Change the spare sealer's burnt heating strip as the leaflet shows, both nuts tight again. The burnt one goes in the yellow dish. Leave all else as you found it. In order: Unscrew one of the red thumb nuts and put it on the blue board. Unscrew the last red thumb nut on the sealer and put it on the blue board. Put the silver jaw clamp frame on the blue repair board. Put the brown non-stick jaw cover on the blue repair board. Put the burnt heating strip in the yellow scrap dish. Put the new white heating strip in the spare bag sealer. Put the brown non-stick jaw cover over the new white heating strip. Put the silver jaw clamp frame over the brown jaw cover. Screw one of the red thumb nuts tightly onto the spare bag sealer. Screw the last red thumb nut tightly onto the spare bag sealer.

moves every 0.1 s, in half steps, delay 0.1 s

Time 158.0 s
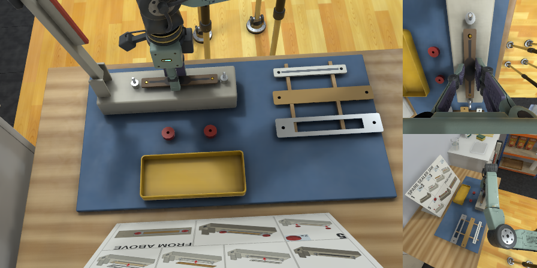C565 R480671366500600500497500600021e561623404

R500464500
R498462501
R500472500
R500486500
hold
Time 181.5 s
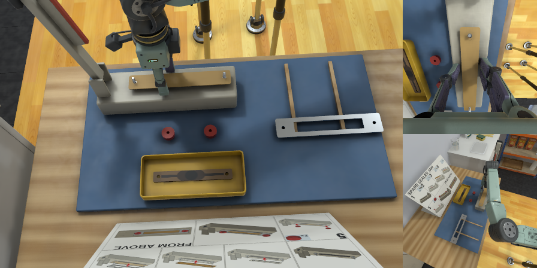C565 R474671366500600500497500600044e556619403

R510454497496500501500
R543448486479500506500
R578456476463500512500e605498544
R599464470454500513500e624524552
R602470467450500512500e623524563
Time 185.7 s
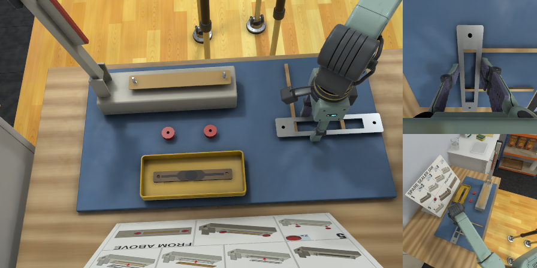C565 R552685344500600500497500600043e595633423

R500480500500500500504
R500466500
R500464500
R500470500
R500484500
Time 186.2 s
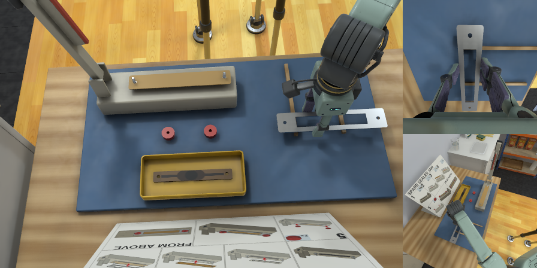C565 R552679344500600500497500600043e595631423

hold
R500500500
hold
R496496501
R481482505
R460466511499500498500
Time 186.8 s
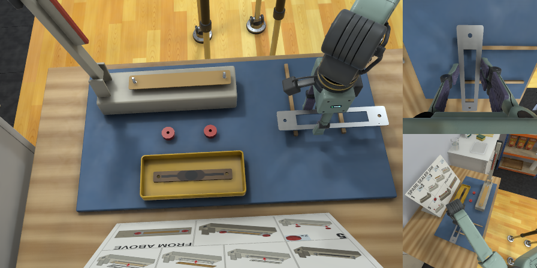C565 R551677345500600500497500600043e594629423

R438446516
R424438520
R409450524
R402472528
R394488528
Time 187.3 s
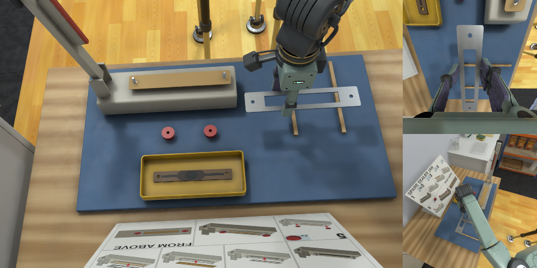C565 R532664350501600500497500600043e588622420

R393496530
R393498530
R393498530
R390498529
R394498528
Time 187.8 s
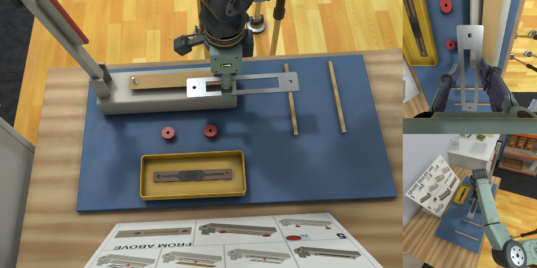C565 R503663358501600500497500600043e575618412

R393498530
R397498529
R409500524
R430502518
R460508511
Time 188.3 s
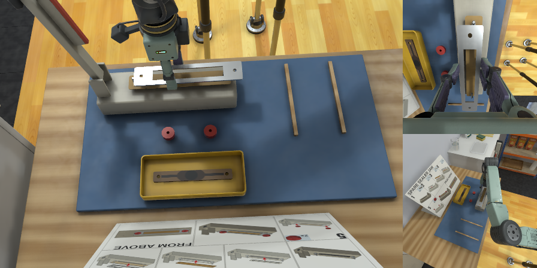C565 R477663365501600500497500600043e558616405

R485512504
R497510500
hold
hold
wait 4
R501504502
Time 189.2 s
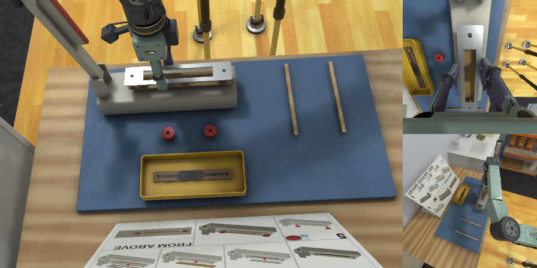C565 R474665366501600500497500600043e554617404

R501508502
R500512500
R500510500
R498506501
R500502500
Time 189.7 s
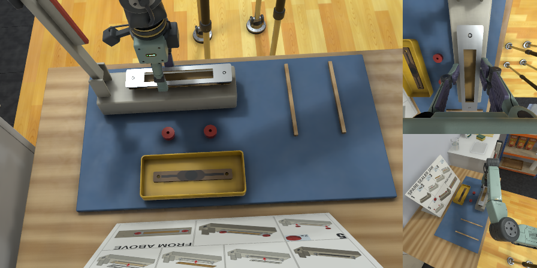C565 R474667366501600500497500600043e555618403

hold
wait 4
R500506500
R500514500
R500516500
R500514500
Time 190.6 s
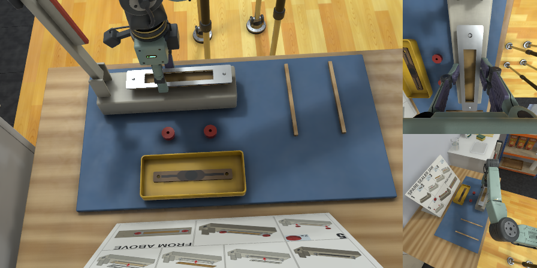C565 R474668366501600500497500600043e555618403

hold
hold
hold
R500500500500500500515
R500500500500500500511
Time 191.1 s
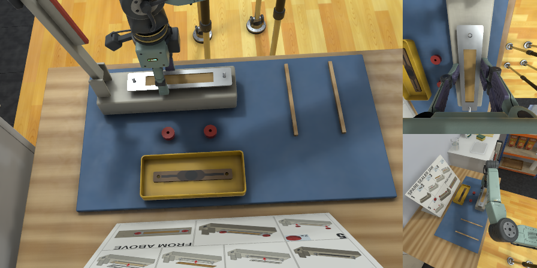C565 R474670366500600500497500600043e555619403

hold
hold
hold
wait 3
R499476498500494500488
R499454493500484500500
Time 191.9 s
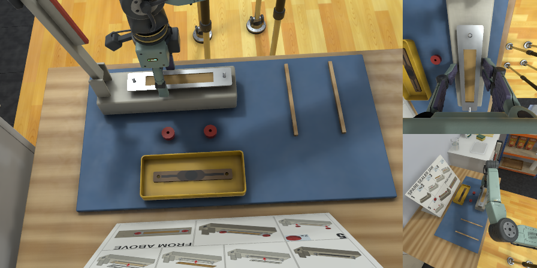C565 R474670366500600500497500600054e555619403

R500458477498454501500
R503476462500424500500
R504492453500410500500
R502494452500406500500
R504496453498406501500
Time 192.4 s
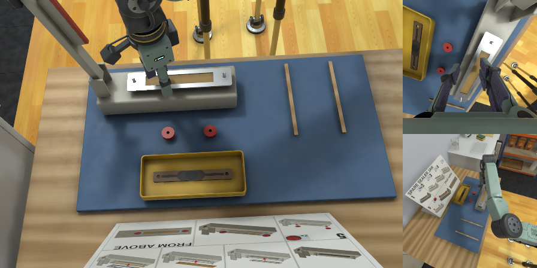C565 R474662359500600500450500586042e551614404

R504498453498408501500e479504493
R504502453498406501500e478516489
R502510458500406500500e477514490
R502522465499406498500e481508492
R502534470499412498500
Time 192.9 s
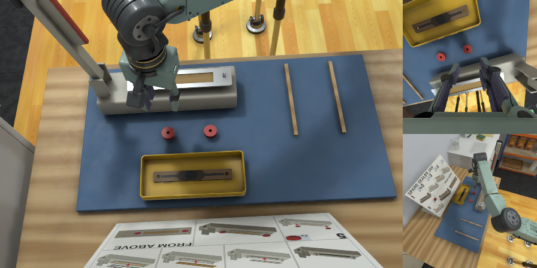C565 R475663347500600501401500517042e545615402

R501546479498434501500
R500550487498458501500
R501542494499480498500
R502526499500494500500
R500512500
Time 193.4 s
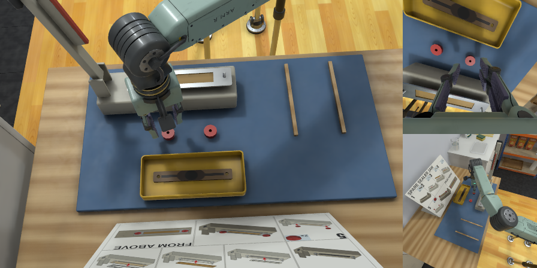C565 R475674342500600500406501465042e543618401

hold
hold
hold
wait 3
R500518500
R499536498
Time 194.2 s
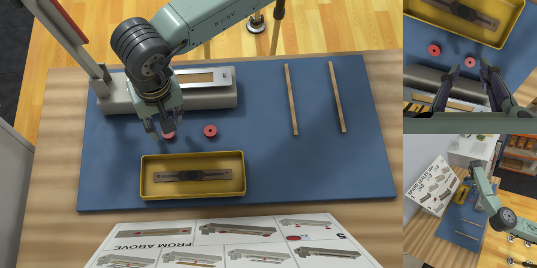C565 R475675342500600500406500465042e544619400

R499544498
R500536500
R501524502
R500516500
hold
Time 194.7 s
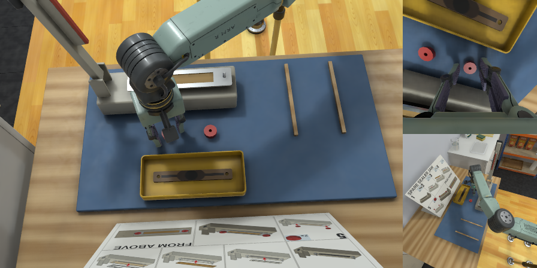C565 R475684342500600500406500465042e545623399

hold
R500500500
hold
R500500500499500498478
hold
R500500500500500500500
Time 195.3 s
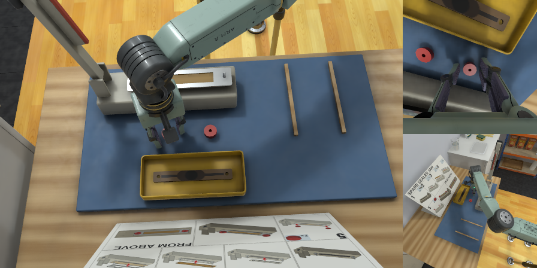C565 R475685342500600500406500465041e545623399

hold
hold
hold
hold
R500500500500500500492
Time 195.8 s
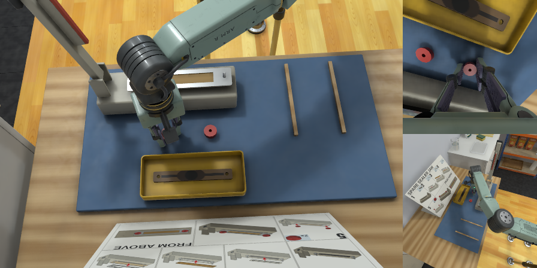C565 R475685342500600500406500465026e545623399

R500494500
R500470500
R500444500
R500440500
R500452500
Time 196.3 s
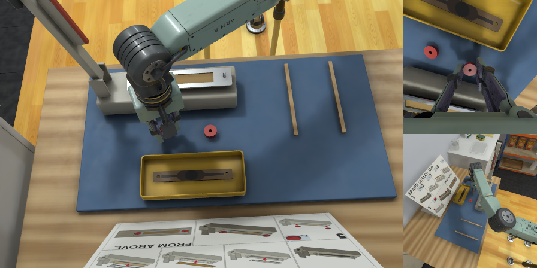C565 R475677342500600500406500465026e544621400

R498474501
R500490500
hold
hold
hold
R493488508500484500500
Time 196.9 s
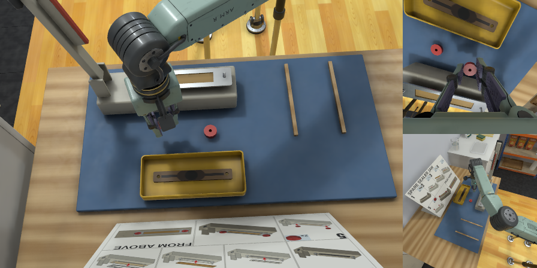C565 R475672342500600500406500465026e543618401

R487474518500464500500
R477460532500444500500e496482508
R470454542500430500500e495486507
R463462553500420500500e495492504
R458476559500418500500e493490503
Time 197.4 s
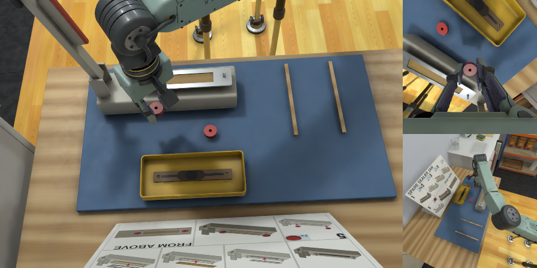C565 R471665348500600500426500432026e542614402

R455488562501418502500e491488505
R456494561501424502500e489498499
R466496548501440502500e492504496
R476500534500456500500
R485506520500474500500
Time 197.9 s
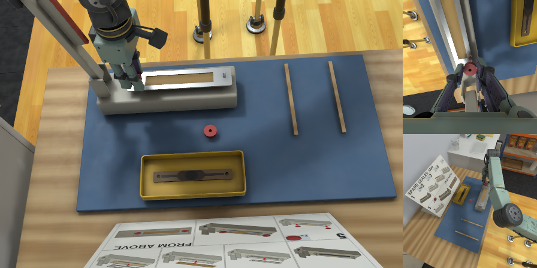C565 R460661363500600499486500401026e540613403

R493510508500488500500
R500508503
hold
R500500500
hold
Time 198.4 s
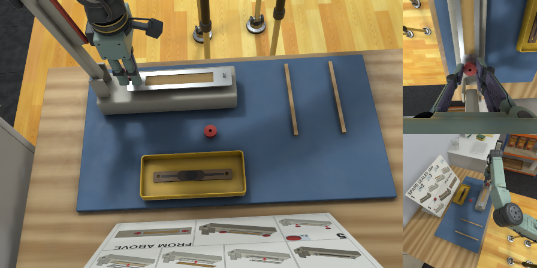C565 R458663366500600500498500400026e540612403

hold
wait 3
R502504499
R502508499
R500512500
R500510500
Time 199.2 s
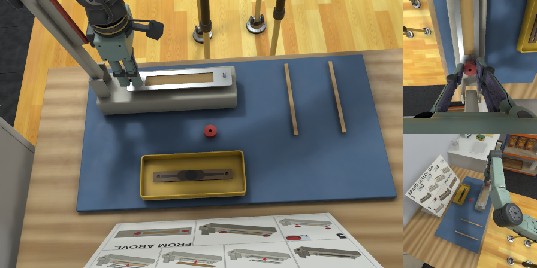C565 R458664366500600500498500400026e540613403

R500506500
hold
hold
hold
R500508500501490502500
R500514500501482502500
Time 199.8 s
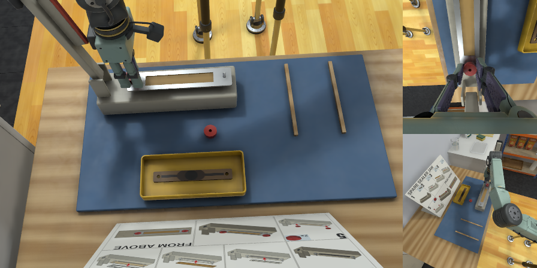C565 R458665366500600500498500400026e540613402

R502512499500486500500
hold
hold
R500504500500542500504
R500504500500584500500
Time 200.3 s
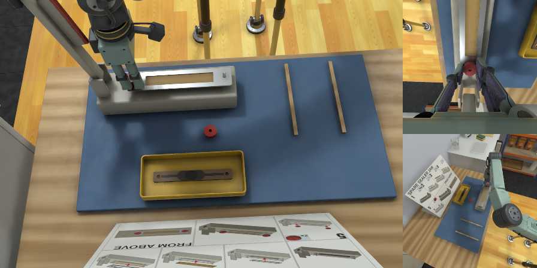C565 R458667366500600500507500400026e541613402

R500504500500602500500
R500504500499604498500
R500504500499606498500
R500504500500606500500
R500504500502604499500
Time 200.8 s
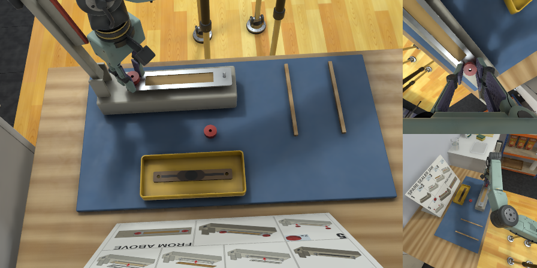C565 R458667366500600500429500430026e541618400

R500504500502606499500
R500504500500604500500
R500504500500606500500e498526491
R500504500502604499500
R500504500500604500500
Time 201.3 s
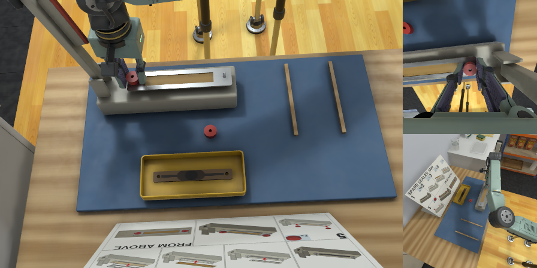C565 R458667366500600500402500518026e540623399

R500504500499606498500
R500504500499598498500
R501504502502562499500
R501504502502526499500
hold
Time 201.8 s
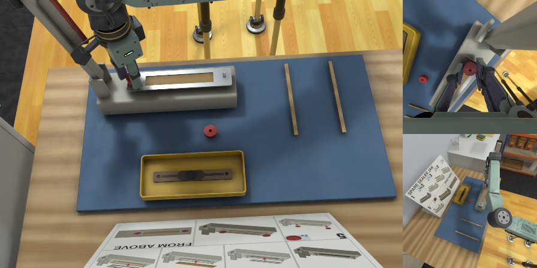C565 R458667366499600500446500584026e540627398

hold
R501504502499502498515
R501504502499502498508
hold
hold
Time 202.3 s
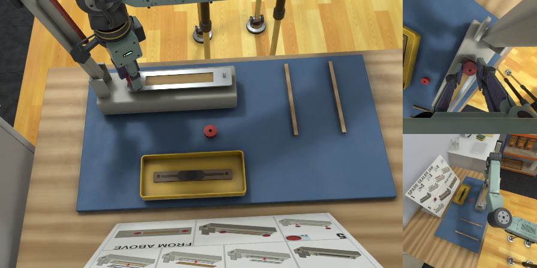C565 R458667366500600499448501586031e540627398

R500500500501492502500
R500500500501452502500
R500500500500408500500
R500498500500384500500
R500498500500384500500e498486504
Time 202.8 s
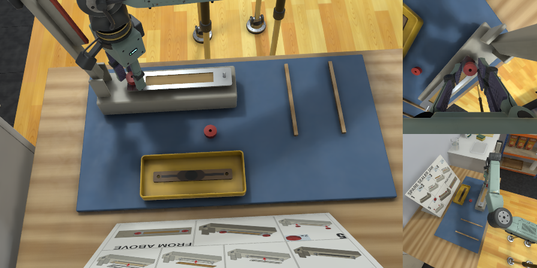C565 R458667366500600500422500563034e540626398

R500498500500382500500
R498500501500382500500
R500500500500380500500
R500498500500380500500
R500498500500382500500
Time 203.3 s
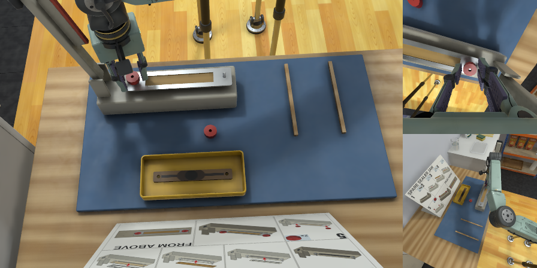C565 R458667366500600500408500461034e540621400

R500498500498382501500
R500500500498382501500e502482506
R500500500501388502500
R500500500501432502500
R500500500500476500500
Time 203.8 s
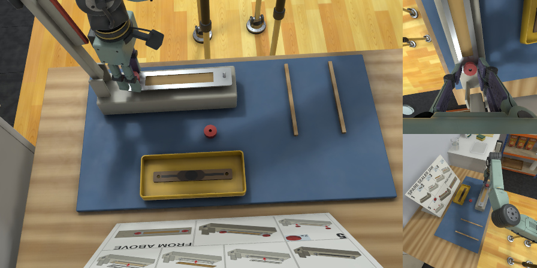C565 R458667366500600500492500400034e540615402

hold
hold
R502500499500500500488
hold
R500500500
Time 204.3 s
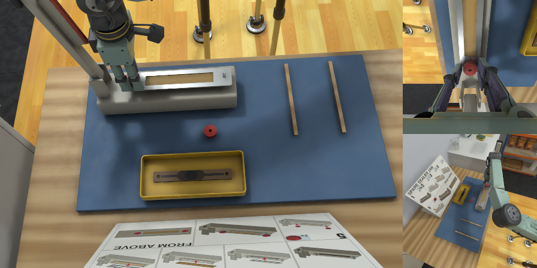C565 R458667366500600500503500400033e540614402

hold
hold
R499500498500502500495
R499500498500508500500
R499500498500544500500
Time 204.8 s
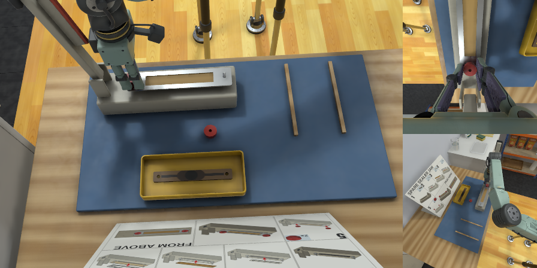C565 R458667366500600500502500400026e540614402

R499500498500584500500
R499498498500606500500
R500498500500610500500
R500498500500610500500
R498498501500608500500
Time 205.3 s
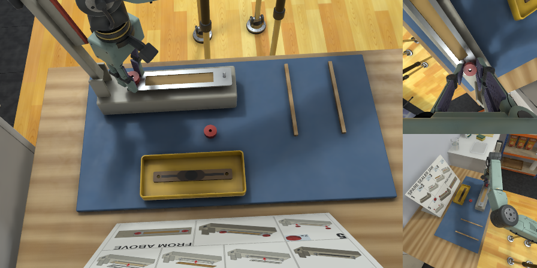C565 R458667366500600500436500423026e540618400

R498498501500610500500
R498496501500610500500
R498496501500610500500
R500496500500608500500e497522493
R500496500502610499500
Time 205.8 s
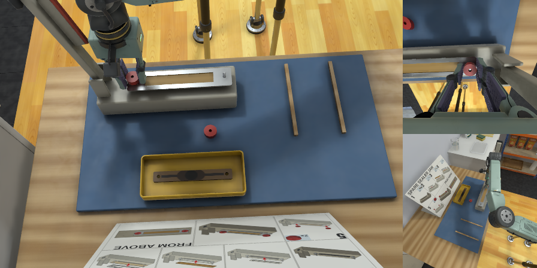C565 R458667366500600500401500511026e540623399

R501496502502600499500
R501496502500562500500
R501496502500526500500
hold
hold
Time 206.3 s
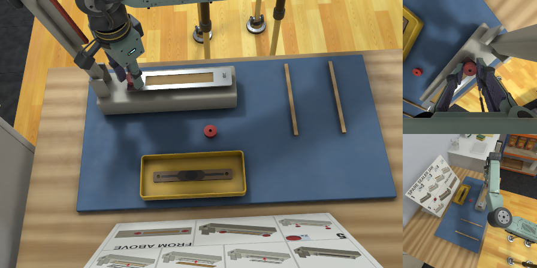C565 R458667366500600500431500572026e540626398

R501496502500498500515
R501496502500498500508
hold
hold
R500502500500492500500
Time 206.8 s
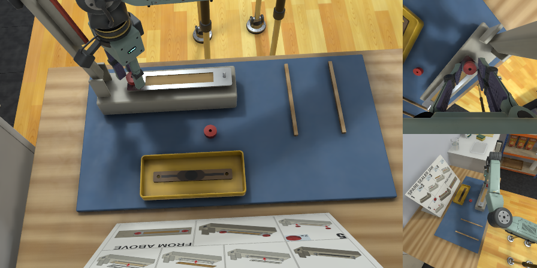C565 R458666366500600500431500572034e540626398

R500500500500456500500
R500500500500416500500
R500502500500394500500
R500502500500390500500
R500500500500390500500
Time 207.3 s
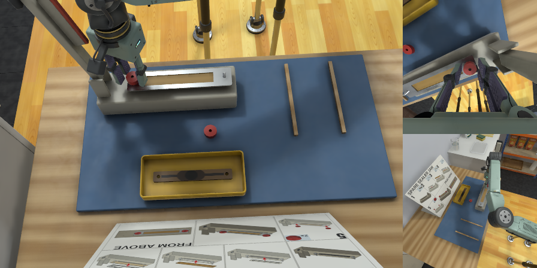C565 R458666366500600500404500529034e540624398

R500500500500392500500e501488504
R500500500500392500500
R500502500500390500500
R500502500500390500500
R500500500498392501500
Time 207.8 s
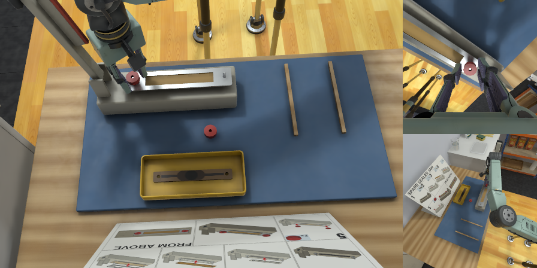C565 R458667366501600500425501434034e540619400

R500500500498392501500
R500500500500398500500
R500500500501436502500
hold
R502500499500496500500
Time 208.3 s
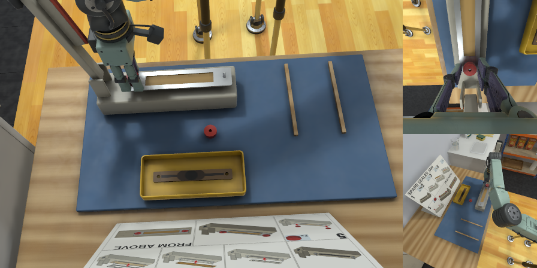C565 R458667366500600500502500400034e540614402

hold
R500500500
R500500500500502500488
hold
R500500500500500500500
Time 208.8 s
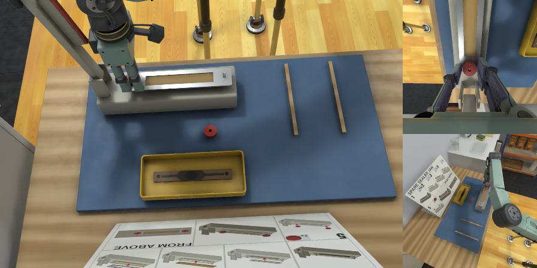C565 R458667366500600500504500400034e540614402

hold
hold
hold
R499500498500508500495
R499500498500544500500
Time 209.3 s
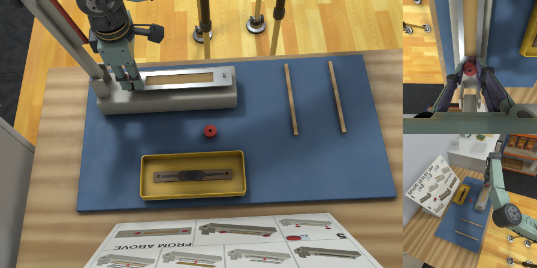C565 R458667366500600500504500400026e540614402

R499500498500584500500
R500500500500604500500
R500500500500610500500e502528490
R500500500500610500500
R500498500500610500500
